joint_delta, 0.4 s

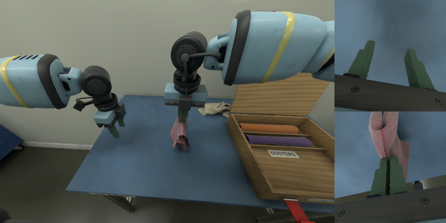R joints 144 15 -102 93 -66 84 76, 479 -21 175, 0 -1 -100, -2 -100 1, 2. L joints 142 47 -113 111 103 -79 -30, 477 226 95, 0 0 -100, 100 0 0, 46. Torso joints 380. Base. Head 5 42. Camera 207 7 449, 74 6 -67, 9 -100 0

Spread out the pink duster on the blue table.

R500500500500500500500502 E500500
